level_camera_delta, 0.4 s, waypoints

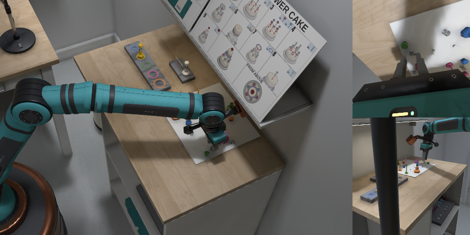R 191 1370 937, 13 99 6, -45 0 89, 25. Camera 1415, 3 79 61, 100 -4 0

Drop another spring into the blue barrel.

R500518501500501500500
